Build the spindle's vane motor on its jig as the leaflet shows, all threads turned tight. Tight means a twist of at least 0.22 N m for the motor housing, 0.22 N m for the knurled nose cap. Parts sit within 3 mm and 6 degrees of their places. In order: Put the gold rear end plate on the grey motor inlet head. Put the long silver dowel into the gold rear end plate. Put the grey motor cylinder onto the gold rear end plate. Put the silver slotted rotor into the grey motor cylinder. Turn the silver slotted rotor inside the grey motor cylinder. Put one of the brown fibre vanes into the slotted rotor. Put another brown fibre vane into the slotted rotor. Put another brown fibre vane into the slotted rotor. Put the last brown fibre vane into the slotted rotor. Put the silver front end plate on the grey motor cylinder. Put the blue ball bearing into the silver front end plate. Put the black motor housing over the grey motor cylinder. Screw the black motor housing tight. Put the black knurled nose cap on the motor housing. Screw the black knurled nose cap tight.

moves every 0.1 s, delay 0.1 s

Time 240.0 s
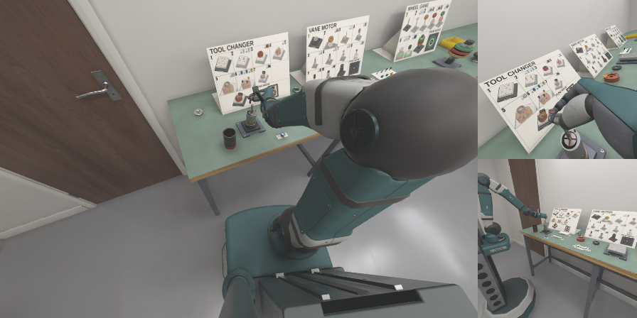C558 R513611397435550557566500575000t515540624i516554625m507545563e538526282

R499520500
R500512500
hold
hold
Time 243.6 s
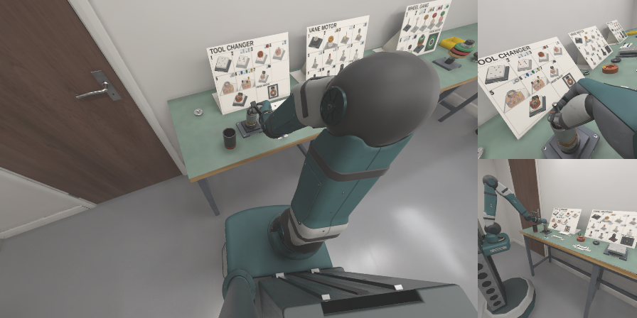C558 R514623396436555554565501576000t515540624i516553625m507545563e537528290

R500500500
hold
hold
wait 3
R500499501495497493500
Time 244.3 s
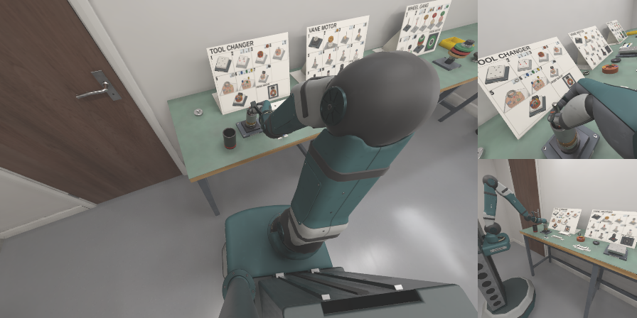C558 R514623396436555554565501576000t515540624i516553625m507545563e537528290

R499497502490493486500
R499496502488490483500
R499497502488489482500
R499497502489488482500
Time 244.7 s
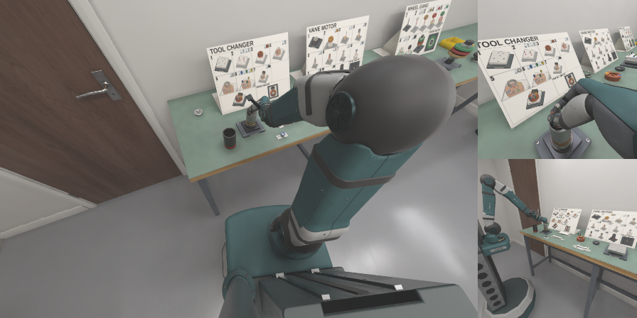C558 R514623396445575537556500583000t516540624i516553625m507545563e538527287

R499497501490486483500
R498498501492485483500
R498498501493484484500
R497498501494483484500
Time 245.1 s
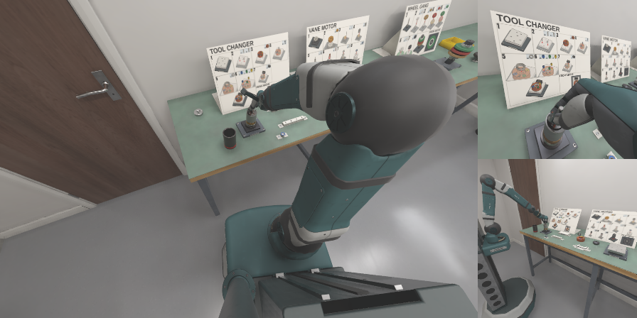C558 R514623396460590516537500593000t516540624i516553625m507545563e537527287

R497499500495483485500
R497499500496482485500
R497499500497481485500
R497499499499481486500
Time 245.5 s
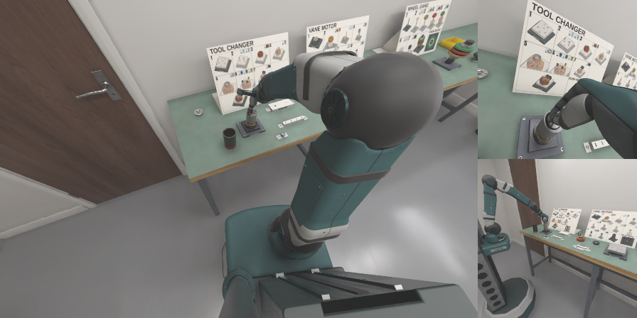C558 R513622396479598502512500599000t516540624i516553625m507545563e537528290

R497499499500481486500
R497500498501481486500
R497500498501481487500
R498500498502481487500
